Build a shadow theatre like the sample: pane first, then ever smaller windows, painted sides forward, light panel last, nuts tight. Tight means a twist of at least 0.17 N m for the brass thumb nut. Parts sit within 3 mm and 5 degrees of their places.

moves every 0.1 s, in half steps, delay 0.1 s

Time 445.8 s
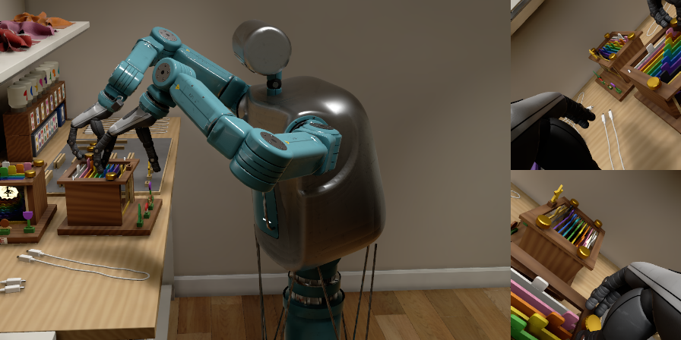C516 R393613675500600500401500510028t515525624i523568625m506569626e433554744 L433599603500600500600500497096t535501625i522387621m504389625e503581553

Lt516411454i504474479m500468484
Lt485432461m500480486
Li501496495m500490491
Lt488490495i499503503m500496496
Lt495505505i494523519m500520513
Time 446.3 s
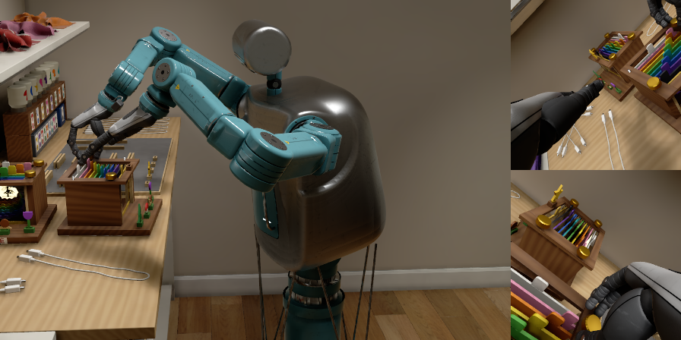C516 R393613675500600500401500510028t515525624i523568625m506569626e433554744 L433599602500600500600500497029t561399576i526359601m504351606e503581553

Lt494520511i491554526m500569517
Lt484533511i492577519m501599485
Lt472542502i497567506m502580456
Lt472538494i501537497m502538457
Li501511497m501508479
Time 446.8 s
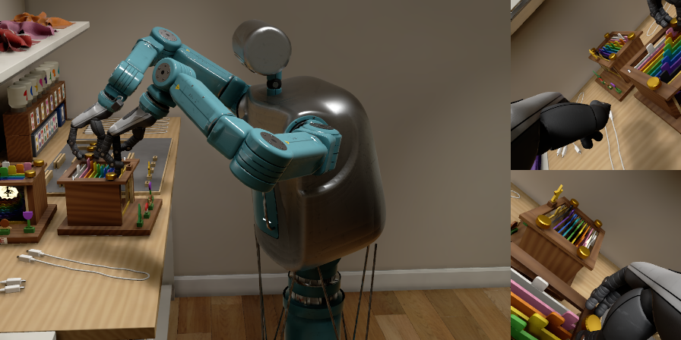C516 R393613675500600500401500510028t515525624i523568625m506569626e433554744 L433599602500600500600500497000t538436587i517444627m505453589e503581553

Lt488514497i500504499m501502493
Lt494503497m500500495
L501504502503504501500t498501498m500500496
L500510504507512505500t499501498
L497516508510520511500i500501500
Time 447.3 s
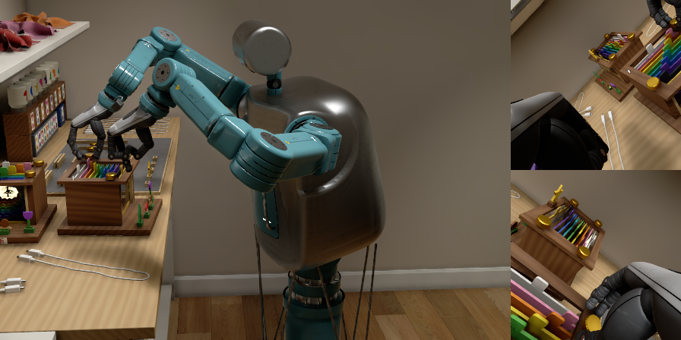C516 R393613675500600500401500510028t515525624i523568625m506569626e433554744 L433600603499600501600501494000t523455582i517451625m506456575e504582552

L497520511512526514500t498500499
L497522511514530515500
L497524511516532514500
L495524512517532516500
L495524512515532517500
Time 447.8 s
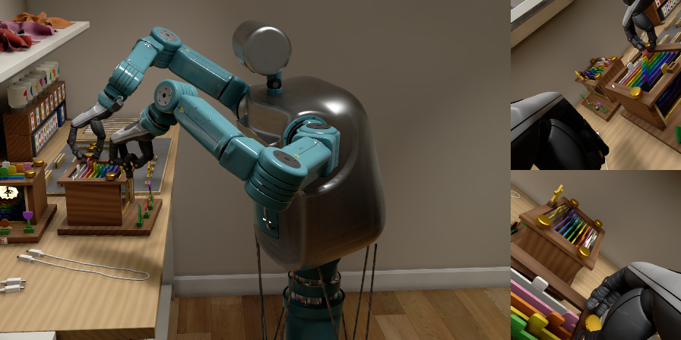C516 R393613675500600500401500510028t515525624i523568625m506569626e433554744 L432606606489598515594515470000t521456581i517453624m506456575e512592548

L495526512515532517500
L495526512516532514500
L495526512516532514500
L495526512515532517500
L495526512515532517500e504530503
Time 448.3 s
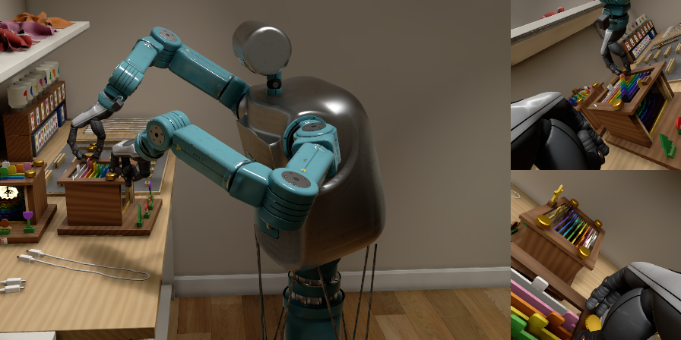C516 R393613675500600500401500510028t515525624i523568625m506569626e433554744 L430612610483592534578534448000t521456581i517453624m506456575e516601548

L493526513514534515500
L493526513514534515500
L493526513515532517500
L492526511515532517500
L493526513514532515500
